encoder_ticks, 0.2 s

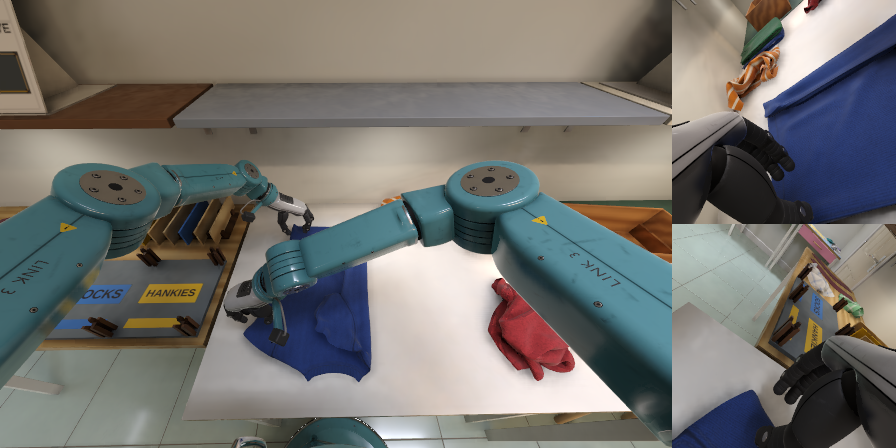R joints 94 -3 -111 96 62 -37 35, 352 168 853, -1 -1 -100, 18 98 -1, 36, tips 15 21 124, 21 72 126, 4 73 125. L joints 96 12 -131 41 -16 47 101, 625 111 833, -1 1 -100, -25 97 1, 35, tips 15 -22 125, 21 -71 125, 4 -72 125. Torso joints 282. Base. Head -1 46. Camera 158 -1 1339, 70 -1 -72, -2 -100 0
3116,2013,786,3138,2755,1626,2441,36,15,21,124,21,72,126,4,73,125,3135,2187,553,2511,1869,2581,3192,35,15,-22,125,21,-71,125,4,-72,125,282,0,0,2048,2037,2570

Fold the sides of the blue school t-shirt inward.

3101,2011,796,3130,2745,1618,2434,37,15,21,124,21,72,126,4,73,125,3125,2178,557,2491,1869,2586,3188,35,15,-21,124,21,-72,126,4,-72,125,284,0,0,2048,2037,2570
